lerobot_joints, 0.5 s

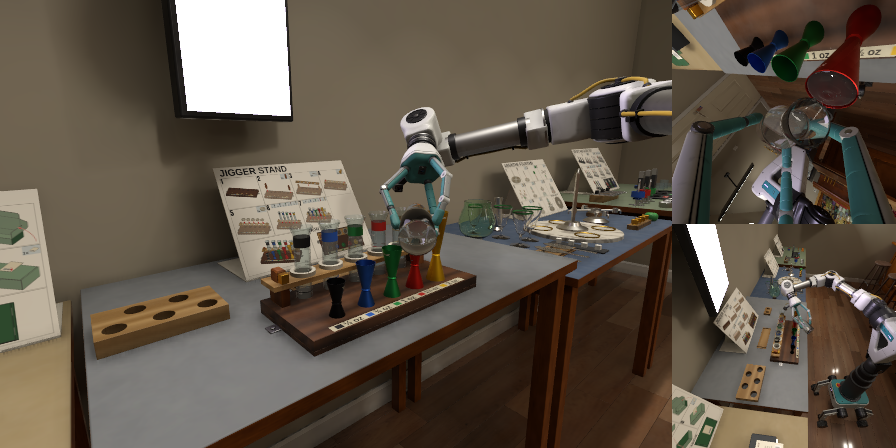R joints 112 61 -115 83 -29 96 -26, 473 -206 173, -47 67 -58, -77 -63 -11, 51, tips 0 -43 201, 21 17 201, -19 16 202. Torso joints 251. Base. Camera 145 302 308, 71 -67 -21, -69 -73 -3
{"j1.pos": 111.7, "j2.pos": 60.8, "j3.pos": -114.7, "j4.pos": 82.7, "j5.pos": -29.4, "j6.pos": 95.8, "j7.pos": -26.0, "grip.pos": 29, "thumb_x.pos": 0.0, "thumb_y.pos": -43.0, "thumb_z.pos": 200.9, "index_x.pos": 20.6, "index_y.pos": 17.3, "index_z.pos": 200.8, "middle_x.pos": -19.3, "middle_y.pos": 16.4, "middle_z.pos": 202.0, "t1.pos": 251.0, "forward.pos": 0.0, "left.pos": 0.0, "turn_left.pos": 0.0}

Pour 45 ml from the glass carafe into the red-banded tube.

{"j1.pos": 111.7, "j2.pos": 60.8, "j3.pos": -114.7, "j4.pos": 82.7, "j5.pos": -29.3, "j6.pos": 95.9, "j7.pos": -26.0, "grip.pos": 21, "thumb_x.pos": 0.0, "thumb_y.pos": -24.5, "thumb_z.pos": 197.8, "index_x.pos": 10.6, "index_y.pos": 3.6, "index_z.pos": 196.8, "middle_x.pos": -9.1, "middle_y.pos": 4.3, "middle_z.pos": 198.5, "t1.pos": 251.1, "forward.pos": 0.1, "left.pos": -0.2, "turn_left.pos": 0.0}
